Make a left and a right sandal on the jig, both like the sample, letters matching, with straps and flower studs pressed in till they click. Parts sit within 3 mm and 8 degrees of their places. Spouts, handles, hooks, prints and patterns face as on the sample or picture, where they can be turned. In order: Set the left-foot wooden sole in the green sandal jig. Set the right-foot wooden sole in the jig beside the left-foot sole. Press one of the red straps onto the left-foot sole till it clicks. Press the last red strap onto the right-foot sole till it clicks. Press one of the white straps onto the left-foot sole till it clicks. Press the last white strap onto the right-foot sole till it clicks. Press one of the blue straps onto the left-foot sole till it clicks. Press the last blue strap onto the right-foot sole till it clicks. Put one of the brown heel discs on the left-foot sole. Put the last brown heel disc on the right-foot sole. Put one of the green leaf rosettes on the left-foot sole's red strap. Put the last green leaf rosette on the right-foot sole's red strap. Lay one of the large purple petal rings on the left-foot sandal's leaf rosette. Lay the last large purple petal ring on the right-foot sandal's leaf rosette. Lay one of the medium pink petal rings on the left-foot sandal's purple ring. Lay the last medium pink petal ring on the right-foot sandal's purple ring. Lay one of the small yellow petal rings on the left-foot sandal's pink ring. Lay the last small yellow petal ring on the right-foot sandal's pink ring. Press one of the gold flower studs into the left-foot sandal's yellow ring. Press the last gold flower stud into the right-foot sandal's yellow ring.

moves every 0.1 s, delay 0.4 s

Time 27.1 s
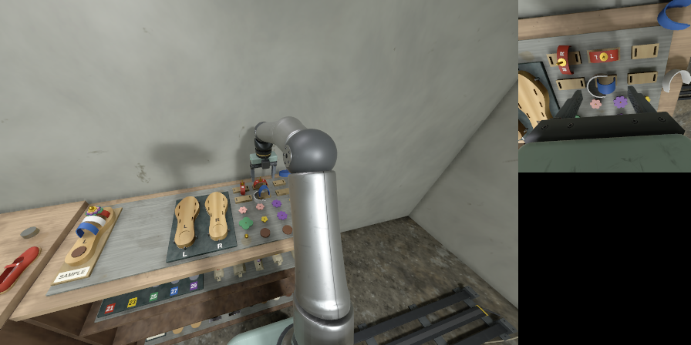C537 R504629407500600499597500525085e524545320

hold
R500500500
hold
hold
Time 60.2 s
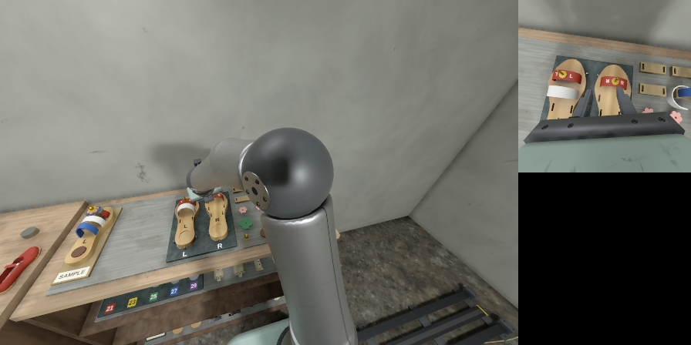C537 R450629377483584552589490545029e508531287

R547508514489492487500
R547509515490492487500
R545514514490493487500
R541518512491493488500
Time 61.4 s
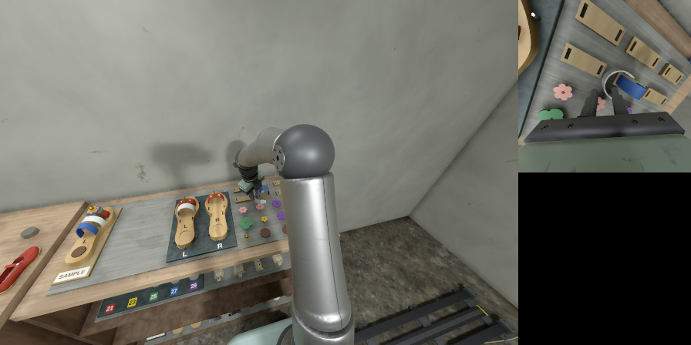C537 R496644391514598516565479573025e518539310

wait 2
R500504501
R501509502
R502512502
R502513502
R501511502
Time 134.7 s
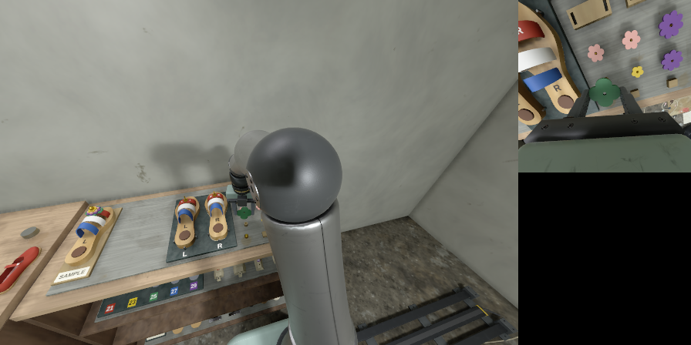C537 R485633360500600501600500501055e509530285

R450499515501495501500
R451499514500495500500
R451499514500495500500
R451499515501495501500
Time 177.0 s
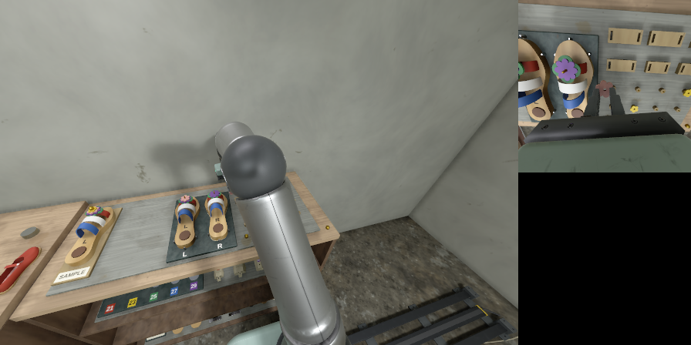C537 R469626384501600500593500537018e497541303

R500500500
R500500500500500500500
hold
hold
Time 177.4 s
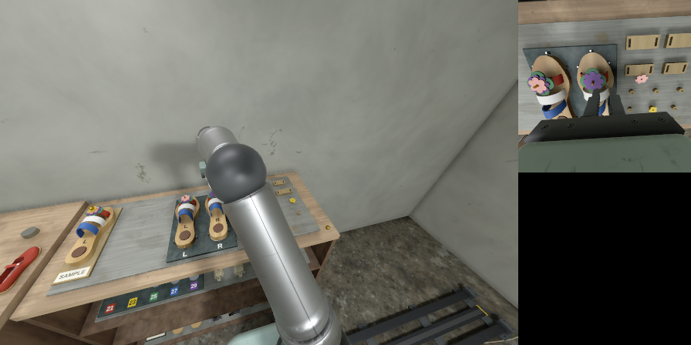C537 R457626385501600499596499529018e490545305

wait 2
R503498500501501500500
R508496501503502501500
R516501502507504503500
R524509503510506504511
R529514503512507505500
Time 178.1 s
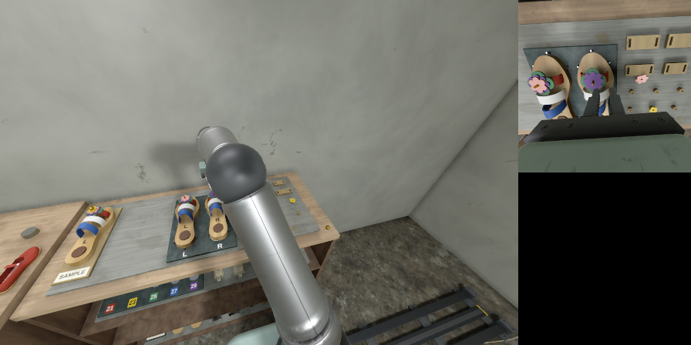C537 R457626385501600499596499529018e491545305

R531517504513508505522
R532520504514508505500
R532522504514508505532
R529524503512507505500
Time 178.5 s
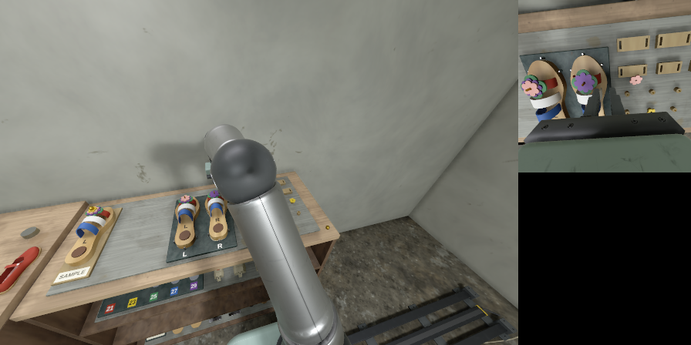C537 R464627386497600509597501524018e495540300

R525525503510506505500
R516521503507504503500
R508515502504502501500
R502508500
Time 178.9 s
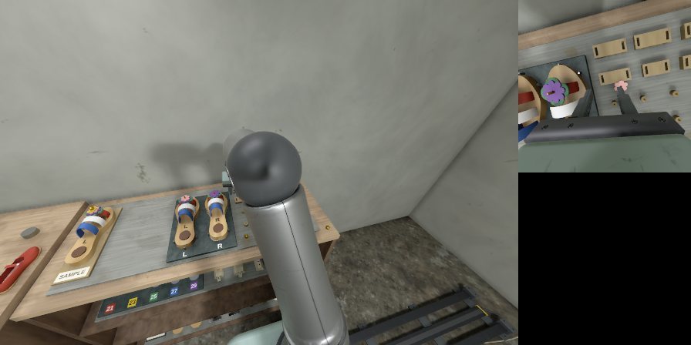C537 R477636388492595530599505512050e502535295

hold
R500500500
hold
hold
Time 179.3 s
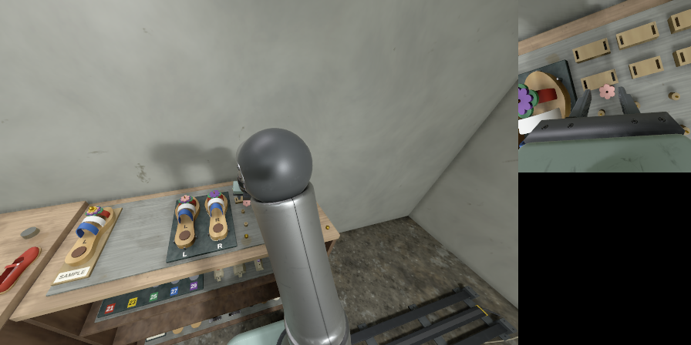C537 R485645389489591541599509507050e505535296

hold
R500504500500501500500
R500509501
R500512501
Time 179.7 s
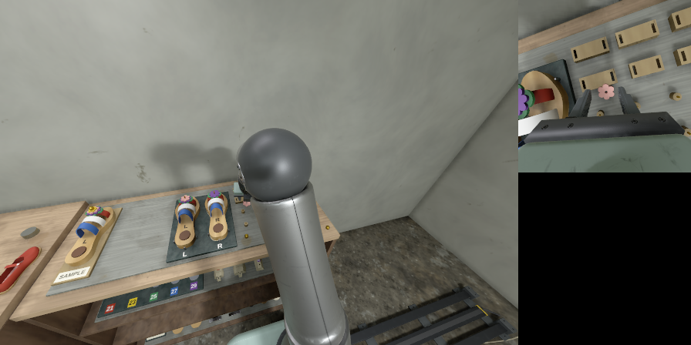C537 R485646389489591541599509507050e505535297

R500512500
R500510500
R500508500
R500505500
hold
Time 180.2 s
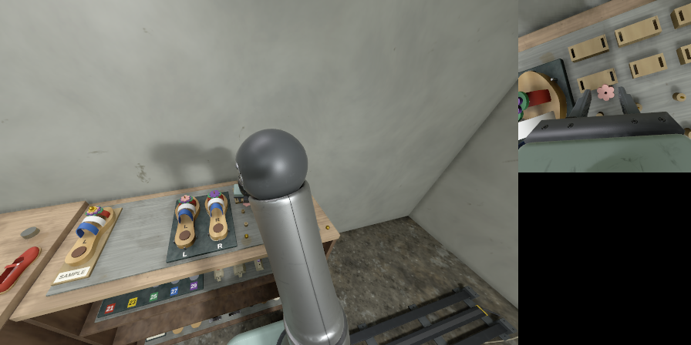C537 R485649389490591541599509506050e504536298

hold
R500500500500500500468
hold
hold
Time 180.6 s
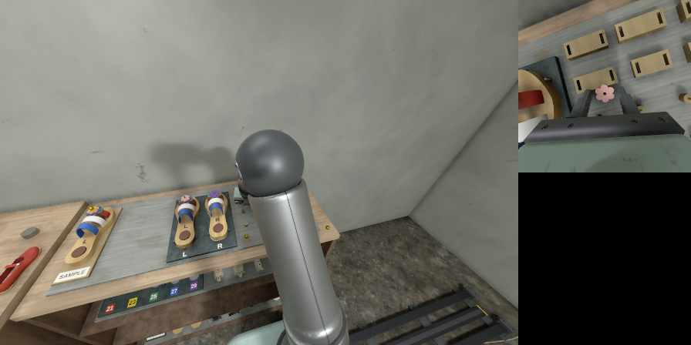C537 R485652389490591541599509506050e504537301

hold
hold
hold
R500493500
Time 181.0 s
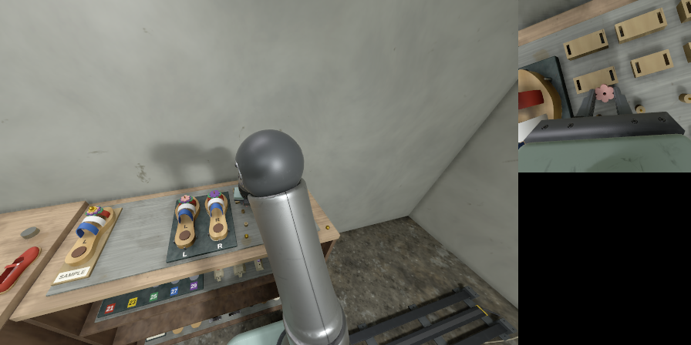C537 R485652389490591541599509506033e504537301

R500485500
R499476500
R496470500499499499500
R486468499495497498500
R474470498491496497500
R464474498488494495500
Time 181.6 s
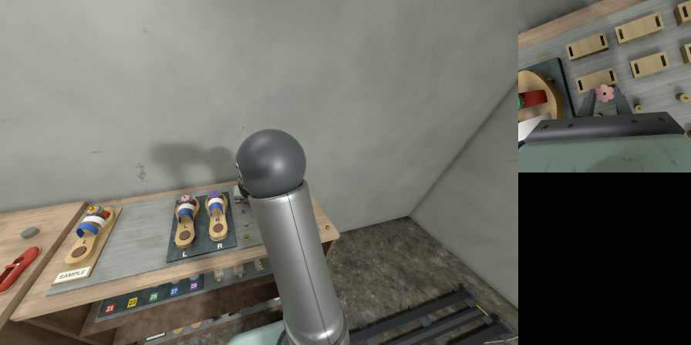C537 R485649389490591541599509506033e504536299

R459478497486493494500
R457482497485493494500
R458486497486493495500e474520519
R461492497487493496500e474522520
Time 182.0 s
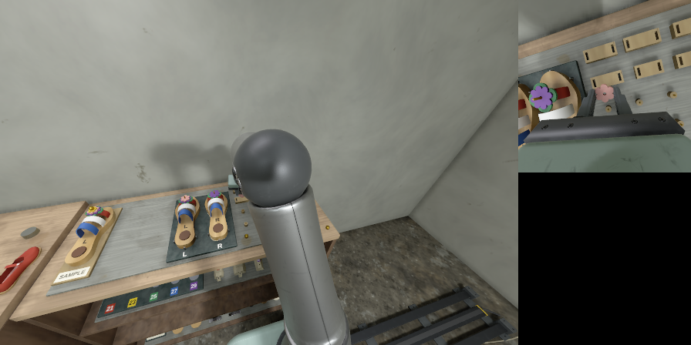C537 R479636389491594534599507509033e503534294

R466497496488494496500
R479504498492496497500
R490509499
R497507499499499500500
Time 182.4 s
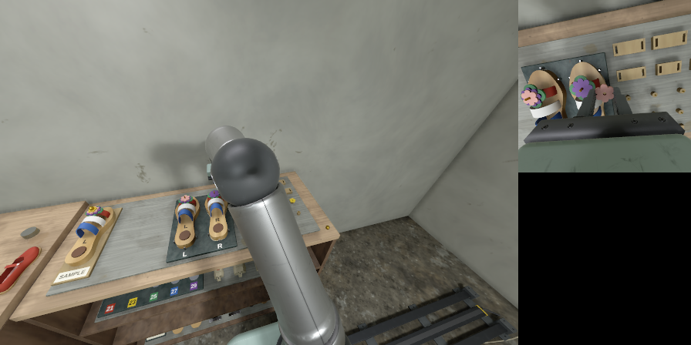C537 R461627387497599513598501519033e493541300

hold
hold
R500500500
hold
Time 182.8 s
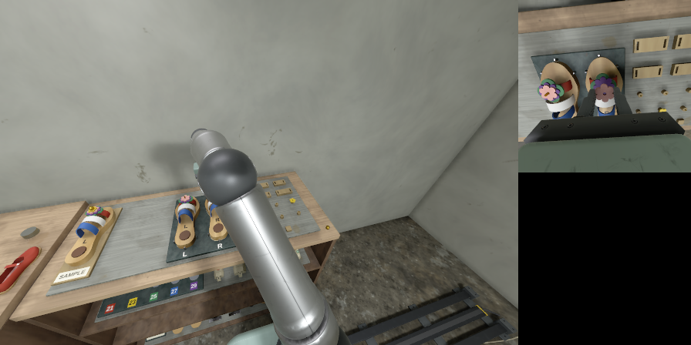C537 R451628386501600501597499525033e486548306

hold
R500503500
R500506501500501500500
R500507500
R500508500
R500509500
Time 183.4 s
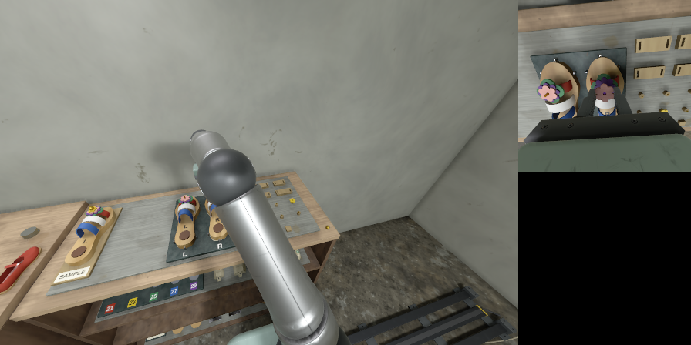C537 R450629386501600500597499526033e486548306

R500509500
hold
R500501500
hold
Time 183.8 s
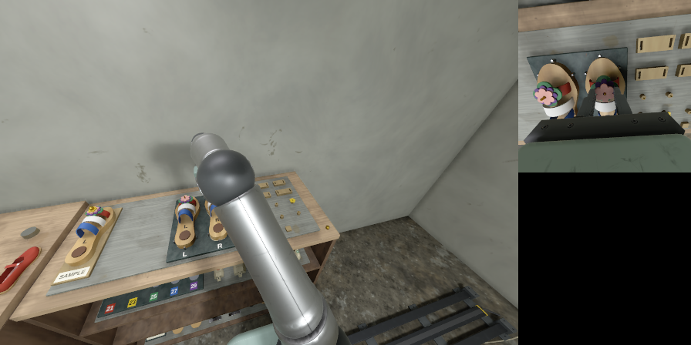C537 R450633386501600500597499525033e486549307

hold
R500500500500500500511
hold
hold
hold
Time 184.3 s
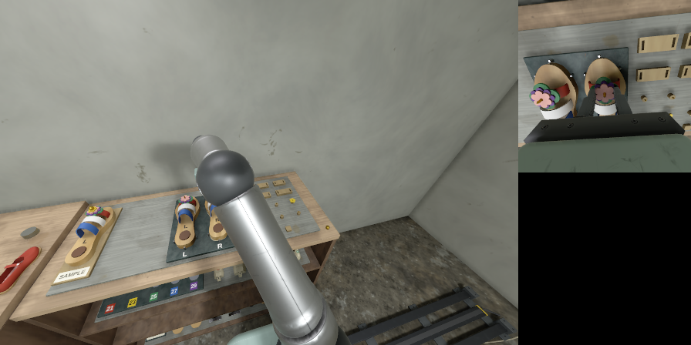C537 R450634386501600500597499525033e485549307

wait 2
R501493500
R504485499500499500500
R514481494500496500500
R525482490500493500500
R537490485500490500500
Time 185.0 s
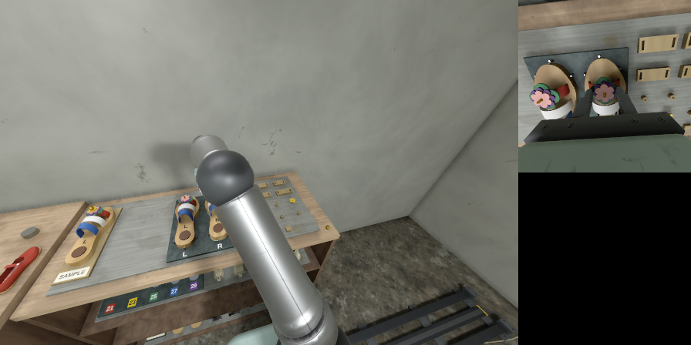C537 R450634386501600500597499525044e485549307

R545499482500488500500
R548505480499487500500
R548508480499487500497
R548509480500487500500
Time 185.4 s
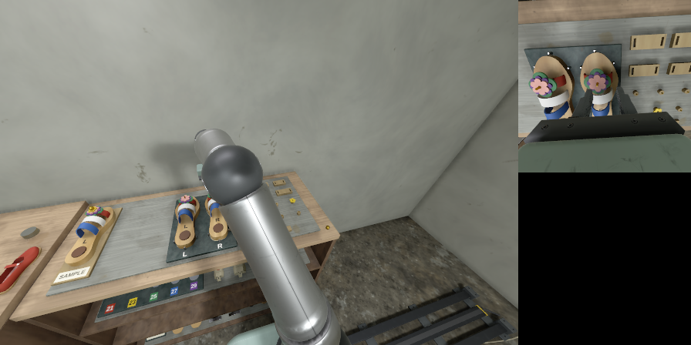C537 R456627384501600500595499530044e490544304

R549509480500487500500
R548512481500488500500
R546516482499488500500
R537520485499490499500
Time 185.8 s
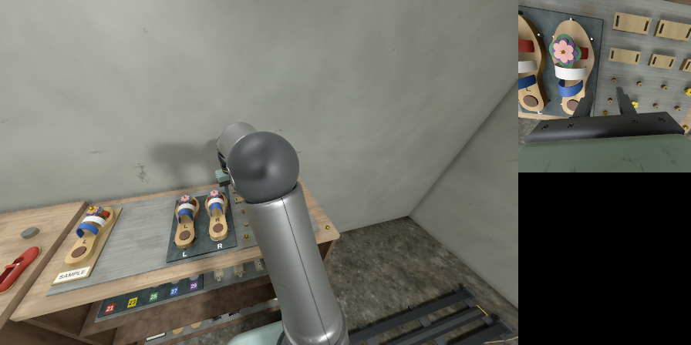C537 R477629376500600500588500548041e503535296

R527524489500493499500
R515523493500496500500
R507518497
R501510500
